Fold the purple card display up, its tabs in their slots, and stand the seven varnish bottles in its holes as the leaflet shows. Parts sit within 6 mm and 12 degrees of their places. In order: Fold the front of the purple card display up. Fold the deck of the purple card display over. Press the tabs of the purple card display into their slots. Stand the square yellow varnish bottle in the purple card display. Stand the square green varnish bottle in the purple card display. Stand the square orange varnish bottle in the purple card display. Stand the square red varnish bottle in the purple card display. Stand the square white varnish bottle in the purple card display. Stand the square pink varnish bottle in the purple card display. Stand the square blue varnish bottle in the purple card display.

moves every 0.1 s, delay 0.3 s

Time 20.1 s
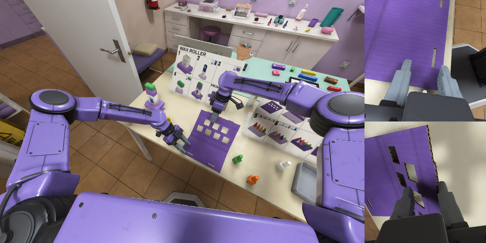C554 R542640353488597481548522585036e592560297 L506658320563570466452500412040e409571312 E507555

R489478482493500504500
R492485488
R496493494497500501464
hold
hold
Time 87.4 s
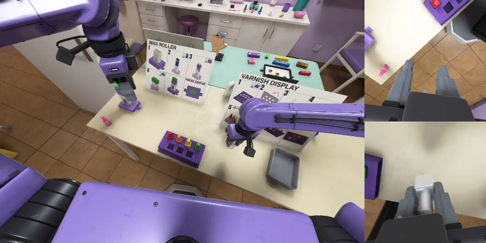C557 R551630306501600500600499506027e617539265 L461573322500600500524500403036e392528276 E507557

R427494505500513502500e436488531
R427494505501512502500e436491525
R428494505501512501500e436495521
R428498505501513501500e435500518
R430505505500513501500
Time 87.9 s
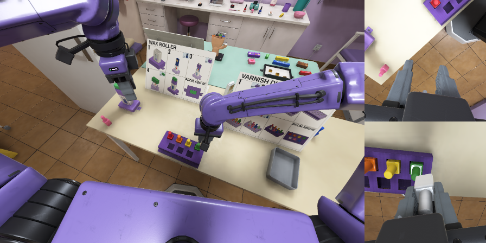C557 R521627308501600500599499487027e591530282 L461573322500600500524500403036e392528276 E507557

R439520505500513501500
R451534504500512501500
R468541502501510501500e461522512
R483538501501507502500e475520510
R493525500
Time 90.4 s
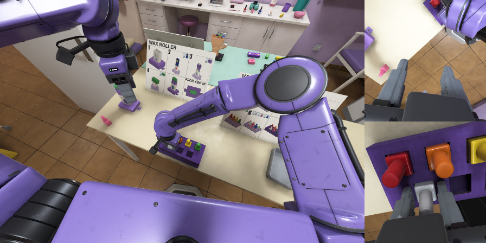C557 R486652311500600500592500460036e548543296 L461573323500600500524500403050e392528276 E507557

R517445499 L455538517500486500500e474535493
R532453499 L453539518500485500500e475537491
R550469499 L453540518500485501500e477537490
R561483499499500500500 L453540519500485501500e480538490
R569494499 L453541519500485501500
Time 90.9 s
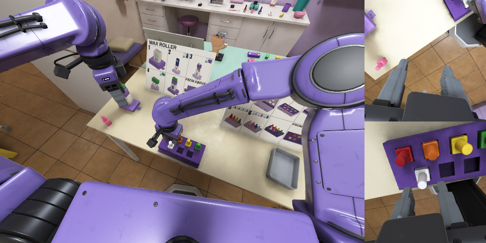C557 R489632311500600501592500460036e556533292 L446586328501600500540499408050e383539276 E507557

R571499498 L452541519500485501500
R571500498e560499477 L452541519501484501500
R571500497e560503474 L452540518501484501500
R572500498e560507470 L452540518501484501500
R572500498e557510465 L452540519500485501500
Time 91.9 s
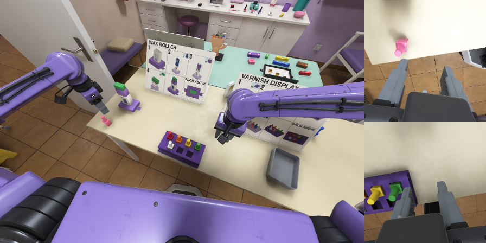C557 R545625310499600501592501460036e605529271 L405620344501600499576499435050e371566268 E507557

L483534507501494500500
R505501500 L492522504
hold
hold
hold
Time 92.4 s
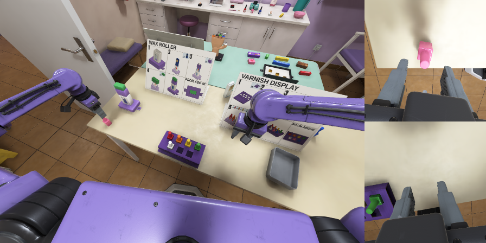C557 R560625310500600500592501460036e617535259 L393637349500600499585499447050e371568269 E507557

hold
hold
L501510499
L501519498
L502528498
L501530499
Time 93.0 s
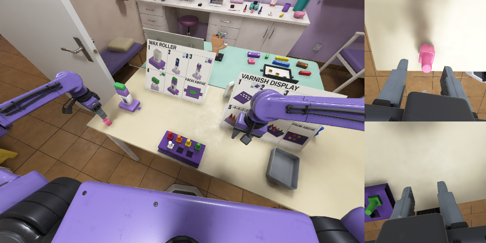C557 R561626310500600500592500460036e617534259 L392639349500600500585500448050e371568270 E507557

L501528499
L500522499
L500513499
hold
hold
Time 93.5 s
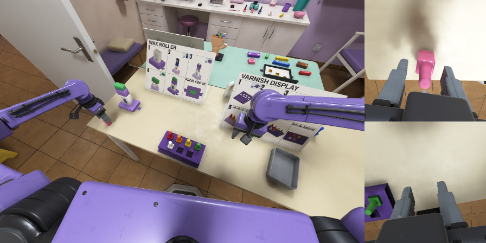C557 R561626310500600500592500460036e617534259 L393649349500600500585500448050e372568272 E507557

hold
L501500500500499500468
hold
hold
hold
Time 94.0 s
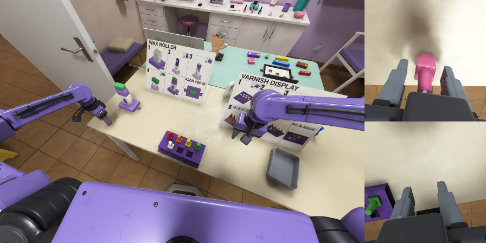C557 R561626310500600500592500460036e617534259 L393653349500600500585500448050e372568273 E507557

L500498500
L500487500
L501475500
L508467497
L517466492500499500500
L533473486
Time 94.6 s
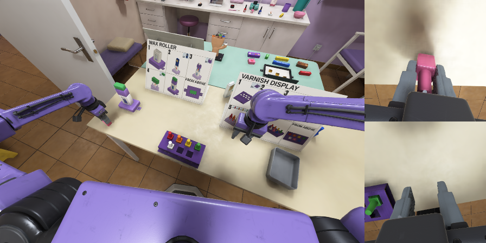C557 R561626310500600500592500460036e617534259 L393651349500600500586500448027e372568271 E507557

L546482481499498500500
L556488477499498500500
L560490475499498500500
L562490474500498500500
L562490474500498500500
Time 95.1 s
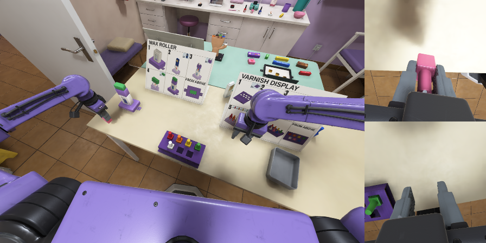C557 R561626310500600500592500460036e617535259 L402639345500600501586500449027e371569268 E507557

L562490474500498499500e512476520
L562490474500498499500e516473524
L563491473499498499500e521470528
L563491473499498499500e526468531
L563491473499498499500
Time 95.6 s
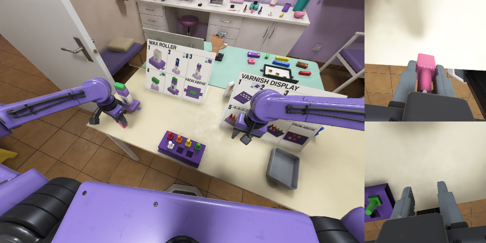C557 R561626310500600500592500460036e617534259 L428635335499600501588501452027e374561274 E507557

L563490473500498499500
L563490474500498499500
L563490473500498499500e547470531
L563491474499498499500e550473529
L563492474499498499500e554476527
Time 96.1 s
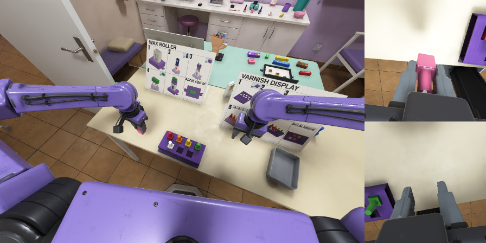C557 R561625310500600500592500460036e617534259 L455631324499600500589501455027e385547287 E507557

L562496474499498499500e558479525
L561503474500498498500e560485523
L553518477500498498500e557496523
L542532482500498498500e552505522
L526538489e540512519
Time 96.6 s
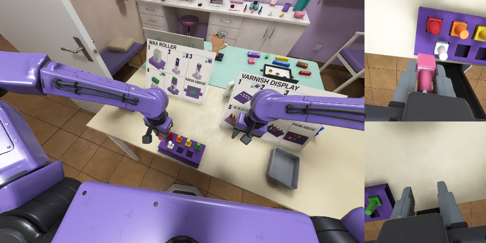C557 R561626310500600500592500460036e617534259 L483627312498600500591501458027e413533301 E507557

L514536494499499499500e527515516
R499499500 L506524497
hold
hold
L500501500
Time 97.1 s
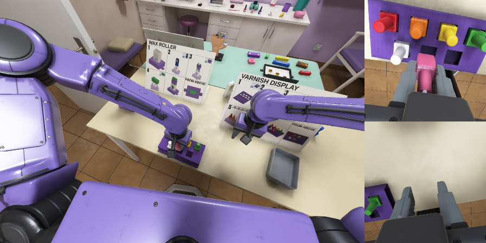C557 R560626310500600500592500460036e617534259 L497639306499600500592501460027e428535308 E507557

hold
hold
L500500500
L500501500
L501505500500499500500
L501511501
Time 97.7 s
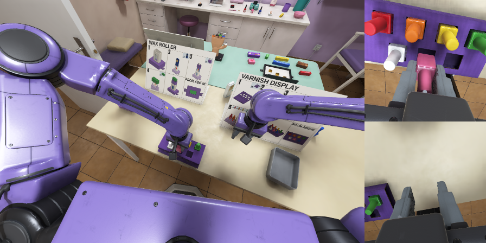C557 R560625310500600500592500460036e617534259 L497642306500600500592500460027e430537309 E507557

L501517501
L500521501
L500521500e507512507
L500518500e506511506
L500511500e503508504
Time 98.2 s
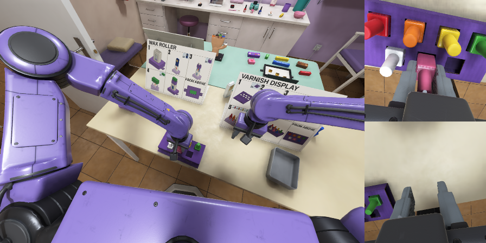C557 R560625310500600500592500460036e617534259 L498646306500600499592500461027e432539310 E507557

L500506500501500500510
L500502500501500500509
hold
hold
R502500499500499500514 L500498500
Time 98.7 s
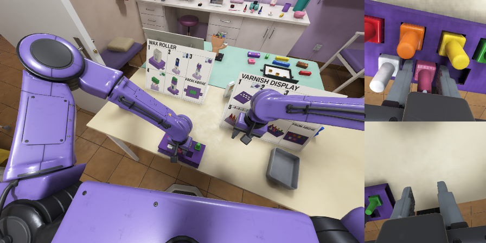C557 R560625310500600500592500460036e617534259 L498652306500600500592500461037e434542313 E507557

R513499497500498500500 L500490500
R528497493500497500500e521516474 L500479500
R544494487500495500500e531528457 L500466500
R554492482500494500500e538547445 L501457499
R557492478500493500500e539572439 L500454499
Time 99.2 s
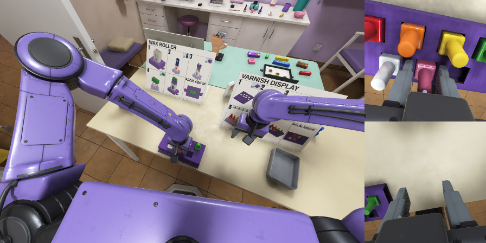C557 R563625309500600500592500461050e618535258 L498650306500600500592500461036e435542312 E507557

R554493476499492500500e533600441 L500455499
R552494474499492499500e517618447 L500462500
R552495472499492499500e499609453 L500469500
R553494469500492498500e487581454 L500479500
R555494464499492498500e482552452 L499488500
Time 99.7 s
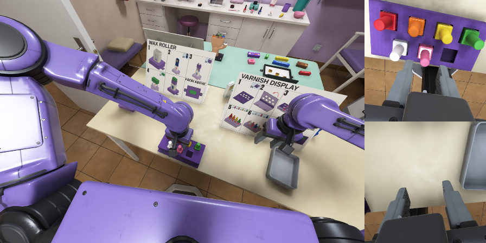C557 R585622302498600501595502470050e633559236 L498632306500600501592500461036e427533307 E507557

R556493459499493498500e481528447
R554492456499493498500e480514447
R551492453499493498500e479502447 L500500500
R548492452498492498500e478496450
R542492454498493498500e478492454
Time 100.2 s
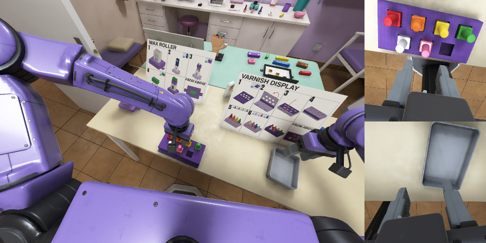C557 R607619287498600501598502482050e630594214 L498625306500600500592500461036e424530303 E507557

R534493460498494499500e481489463
R524495471499496499500e485490472
R513497483
hold
hold
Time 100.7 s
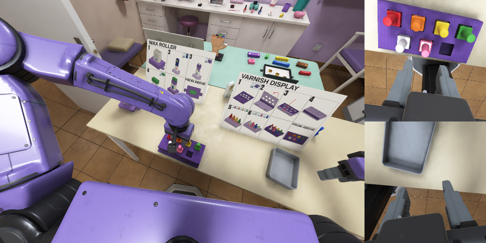C557 R625616269499600501600501492050e620595193 L498625306500600500592500461036e424530303 E507557

hold
hold
B500500505
B500500513
B500500523
B500500532
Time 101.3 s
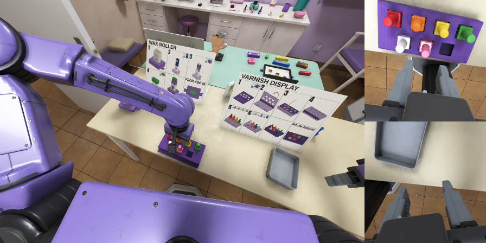C557 R627616266500600500600500493050e618593189 L498625306500600500592500461036e424530303 E507557

R499499501 B500500541
L499500500 B500500549
R500500501 B500500556
R500500501 L499500500 B500500562
R499500501500499500500 B500500568
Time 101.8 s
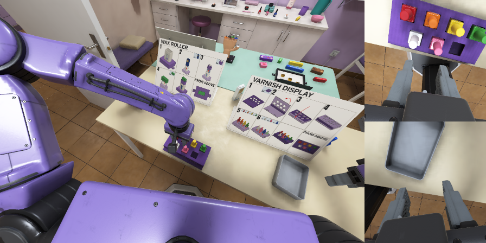C557 R627616266500600500600500493050e619593192 L498625306500600500592500461036e423530302 E507557

L499500500 B500500573
B500500577
L499500500 B500500580
B500500582
L499500500500499500500 B500500582
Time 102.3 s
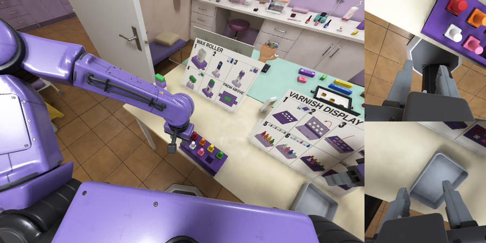C557 R627616266500600500600500494050e618593189 L497625306500600500592500461036e424530303 E507557

B500500582
R500500500 B500500581
B500500578
B500500574
B500500569
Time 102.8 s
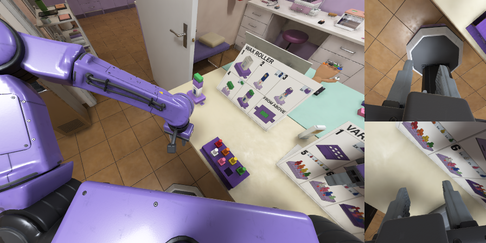C557 R627616266500600500600500494050e618593189 L497626306500600500592500462036e424530303 E507557

B500500564
B500500557
L501500500 B500500550
B500500542
B500500533
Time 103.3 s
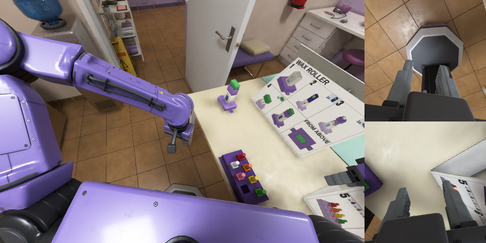C557 R627616266500600500600500494050e618593189 L497626306500600500592500462036e424530303 E507557

R501500499 B500500524
L501500499500501500500 B500500515
R501500498500501500500 B499500507
B495500501
B487500500
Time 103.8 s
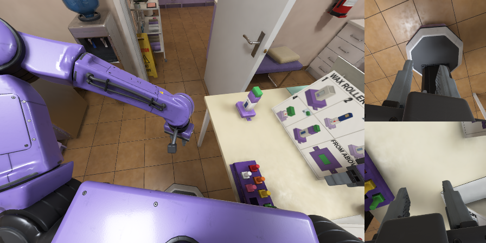C557 R627616266500600500600500494050e618593189 L497626306500600500592500462036e424530303 E507557

L500499499 B477500500
B467500500
B459500500
B451500501
B445500502
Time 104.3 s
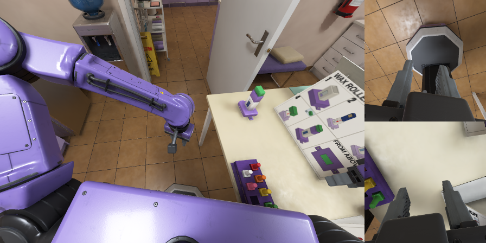C557 R628616266500600499600500493050e618593186 L498626306500600500592500461036e424530300 E507557

B439500502
B435500501
B432500501
B431500502
B431500502
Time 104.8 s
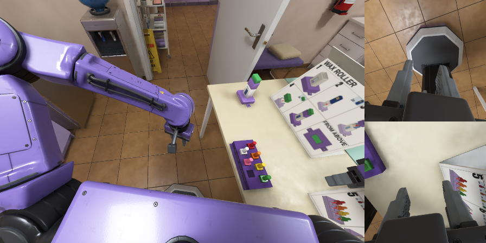C557 R628616266500600500600500493050e618593189 L498626306500600500592500461036e424530303 E507557

B432500502
B435500501
B439500501
B445500501
B451500501
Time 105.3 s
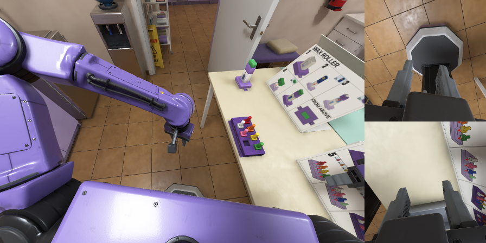C557 R628616266500600500600500493050e618593189 L498626306500600500592500461036e424530303 E507557

R500500502 B459500501
B467500501
B477500500
B486500500
hold
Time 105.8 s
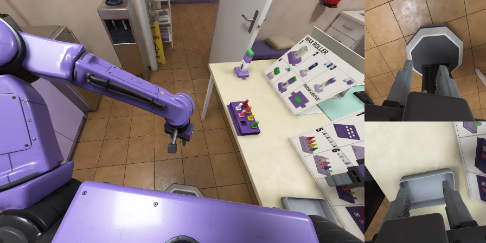C557 R628616266500600500600500493050e618593188 L498625307500600501592500461036e424530302 E507557

hold
hold
hold
hold
hold
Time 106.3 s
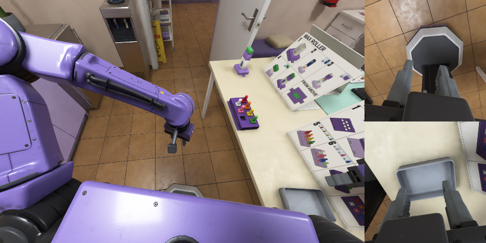C557 R628616266500600500600500493050e618593189 L498625306500600500592500461036e424530303 E507557

hold
hold
E497499
E482496
E457491
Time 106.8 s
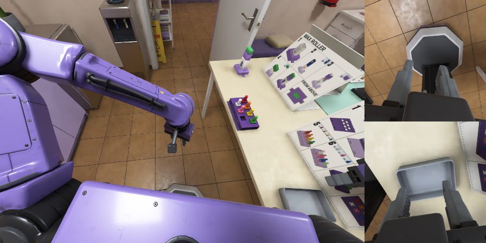C557 R628616266500600500600500493050e618593189 L498625306500600500592500461036e424530303 E507557

E427484
E397477
E371471
E352467
E340465
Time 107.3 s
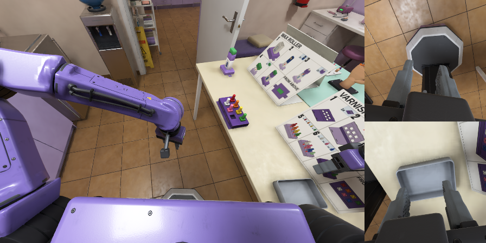C555 R622616284500600500600500508050e623593207 L487626305500600500597500475036e415530291 E499556

E337464
E342465
E355468
E376473
E404479
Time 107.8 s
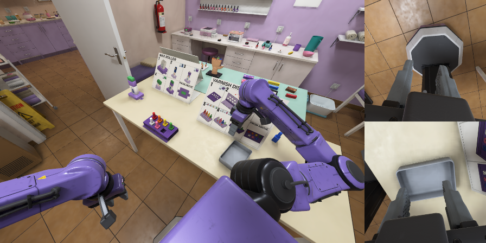C544 R541619356500600500559500581050e601597307 L438629267500600500582500558036e402534204 E449545

E437486
hold
hold
hold
hold
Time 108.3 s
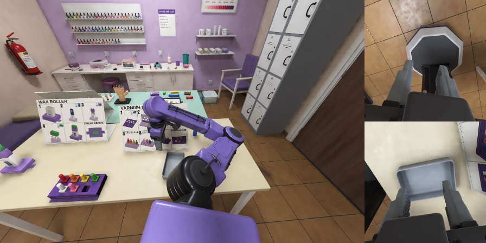C537 R470622358500600500507500600050e546599348 L429632228500600500539500592036e431536155 E418538

hold
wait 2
R510498507e510496494
R522496516e521492487
R537493526e531486479
R546491533e535483474
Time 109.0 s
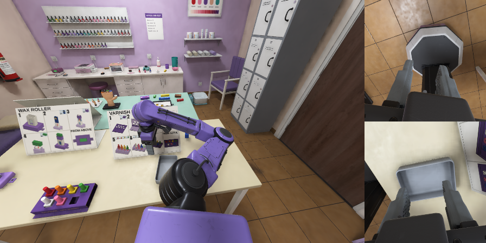C537 R464622357500600500502500600050e542599349 L429632225500600500535500594036e435536152 E415537

R551489537e532484473
R552488540500501500500e525488476
R550488544e519489481
R547489548
R542489552e504488498
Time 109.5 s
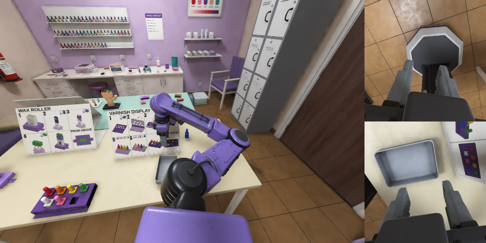C537 R480619369500600499503501600050e552594342 L429632225500600500535500594036e435536152 E415537

R537489555501501499500e497490506
R530489559e491486514
R525489562e484485521
R520491564e480483524
R517496564e475484527
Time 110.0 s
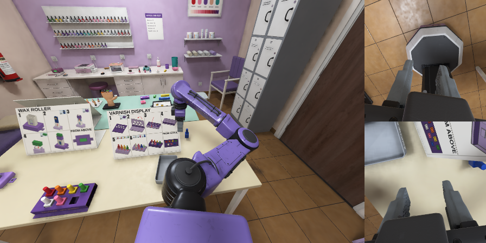C537 R499614390500600499504501600050e557590337 L429632225500600500535500594036e435536152 E415537

R514509559e474496524
R512525551501501500500e474511521
R508543536e481523513
R504556522e489530504
R501563510e495534497
